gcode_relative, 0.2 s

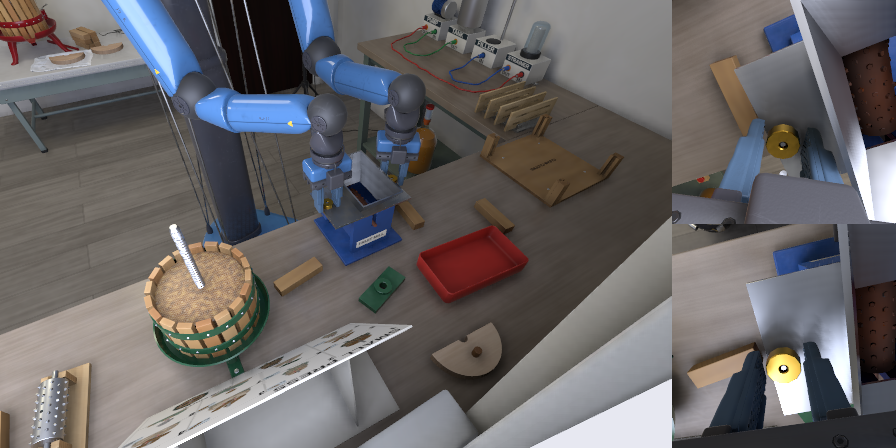R 518 -21 153, 1 0 -100, 24 97 0, 34. L 555 159 153, 0 0 -100, -70 -71 0, 34. Base. Camera 964 -403 718, -50 46 -74, 66 75 2

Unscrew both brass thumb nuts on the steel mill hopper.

T1 G91 G1 X0.5 Y0.6 Z-0.4 A-0.1 B0.2 C-23.9 S34.2
T2 G91 G1 X0.5 Y0.0 Z0.0 A0.0 B0.0 C-23.9 S34.2
